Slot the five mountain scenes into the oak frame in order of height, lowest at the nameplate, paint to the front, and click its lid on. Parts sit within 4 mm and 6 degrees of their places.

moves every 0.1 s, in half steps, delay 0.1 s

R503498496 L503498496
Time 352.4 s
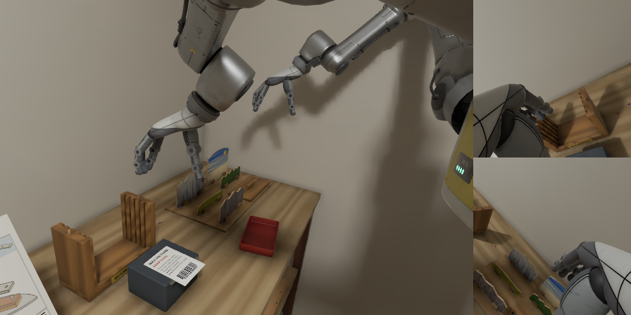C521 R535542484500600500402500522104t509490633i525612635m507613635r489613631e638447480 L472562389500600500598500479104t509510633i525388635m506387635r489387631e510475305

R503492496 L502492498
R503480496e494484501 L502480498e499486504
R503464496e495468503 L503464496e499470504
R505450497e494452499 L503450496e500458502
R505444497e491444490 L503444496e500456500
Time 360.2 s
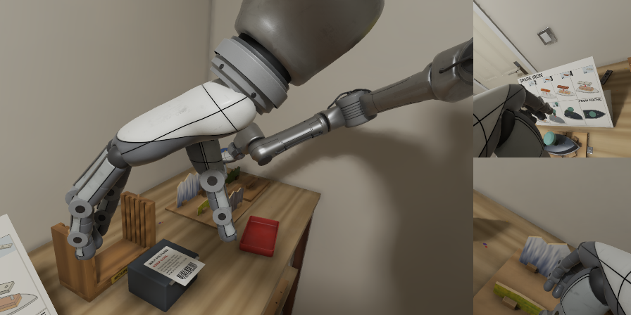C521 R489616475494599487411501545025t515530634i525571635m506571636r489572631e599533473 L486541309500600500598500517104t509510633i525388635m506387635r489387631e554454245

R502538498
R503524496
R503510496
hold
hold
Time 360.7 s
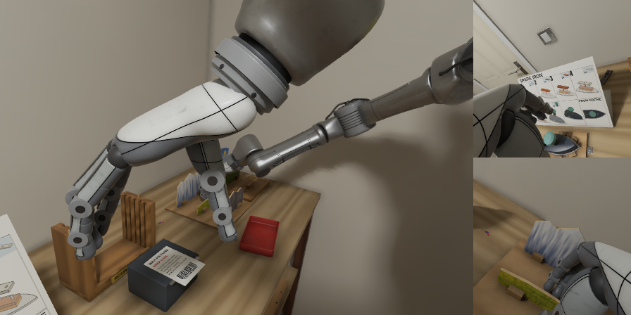C521 R489624475494599488411500545025t515530634i525571635m506571636r489572631e598540469 L486541309500600500598500517104t509510633i525388635m506387635r489387631e554454245

hold
Rt501504500i501497500m500497500r500497501
Rt501505500i501495499m500495498
Rt501505500i501495499m500495498r500497500
Rt501506500i500495499m500495498r500496499
Rt501506500i500496499m500495498
Rt501507499i499496499m500495498
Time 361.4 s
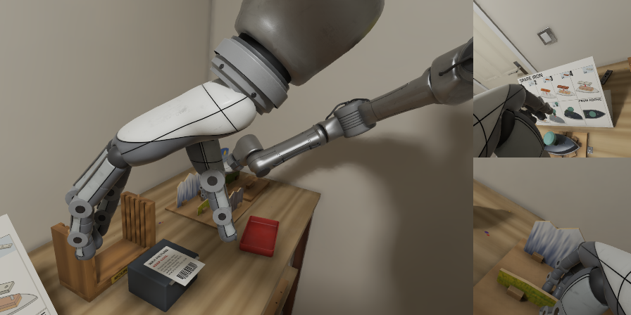C521 R489624475494599488411500545014t516536634i526566634m506566634r489569632e598540468 L486541309500600500598500517104t509510633i525388635m506387635r489387631e554454245

Rt501508499i499496499m500495498
Rt501508498i499496499m500495498
Rt501508498i499496499m500495498
Rt502510497i499496499
Rt502511496i500495498m499495497
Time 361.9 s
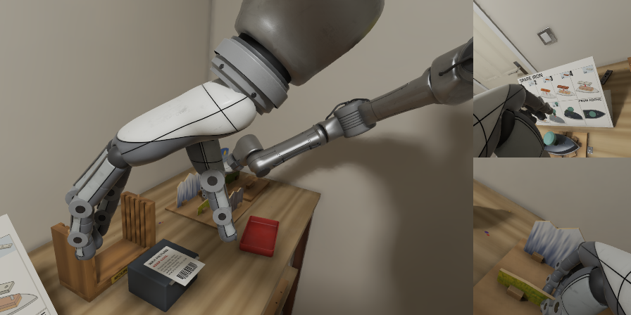C521 R489624475494599488411500545001t517543634i525560633m507560632r489567631e598540469 L486541309500600500598500517104t509510633i525388635m506387635r489387631e554454245

Ri500495498
R504496499
R504488499i499495498e493490503
R502476498e494482509
R502460498
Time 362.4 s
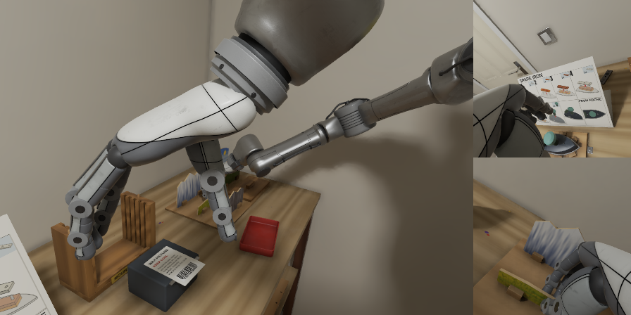C521 R489623475494599488411500545000t518544633i525560633m506560632r489566631e598540469 L486541309500600500598500517104t509510633i525388635m506387635r489387631e554454245

R502448498
R501428496
R499414492
R495402483
R488396474
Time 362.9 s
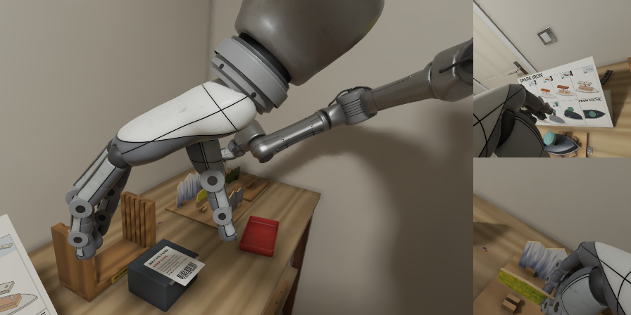C521 R488609474493599488411500545000t518544633i525560633m506560631r489566631e599530475 L486541309500600500598500517104t509510633i525388635m506387635r489387631e554454245

R480398460
R471404446e467458503
R463420431e455476492
R457434420e446494483
R452452411498498498500
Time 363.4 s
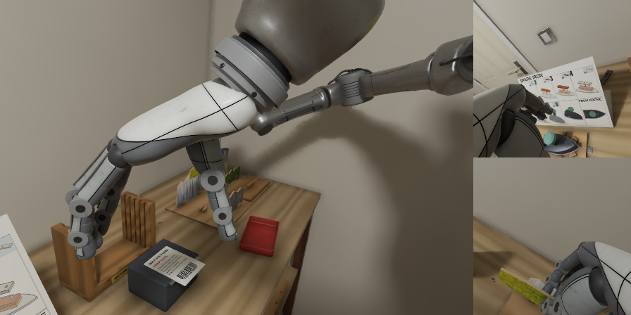C521 R482585463493599488411500545000t518544633i525560633m506560631r489566631e595518477 L486541309500600500598500517104t509510633i525388635m506387635r489387631e554454245

R449464408
R447478404
R448488402498498500500
R448492402
R447496404500498500500
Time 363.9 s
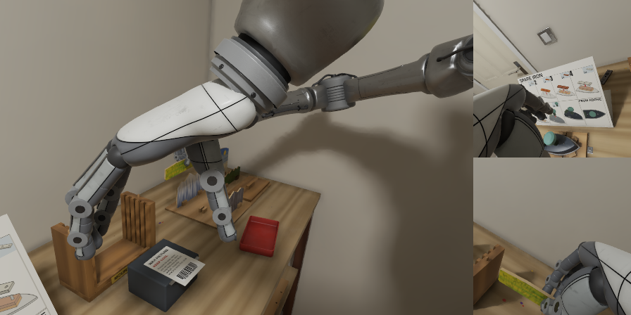C521 R467577437495599486410502544000t518544633i525560633m506560631r489566631e575526465 L486541309500600500598500517104t509510633i525388635m506387635r489387631e554454245

R448496402
R448496402
R448496400500498500500e426516423
R448498402e429512419
R449496404e431508415
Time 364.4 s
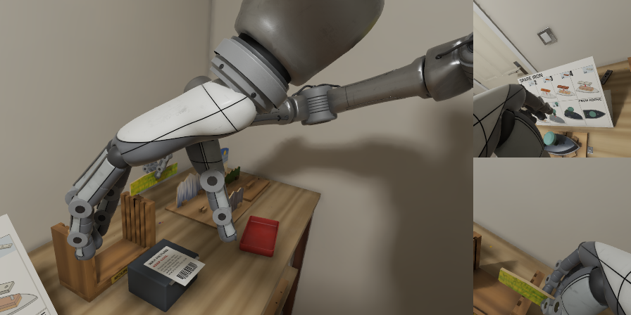C521 R454577414496599486410503543000t518544633i525560633m506560631r489566631e560531451 L486541309500600500598500517104t509510633i525388635m506387635r489387631e554454245

R451498406500500500500
R459506420
R468516438
R484520465500498502500
R496518485
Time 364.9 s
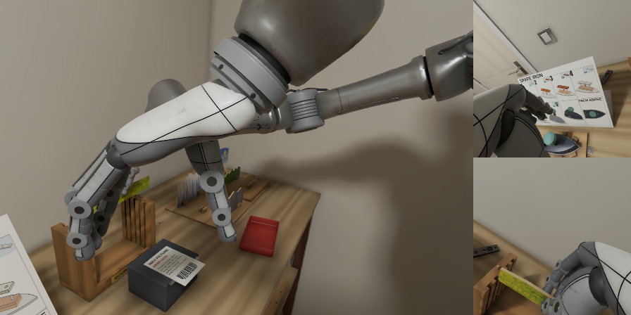C521 R441579393497599486410503542000t518544633i525560633m506560631r489566631e546533431 L486541309500600500598500517104t509510633i525388635m506387635r489387631e554454246

R504512499
hold
hold
hold
hold
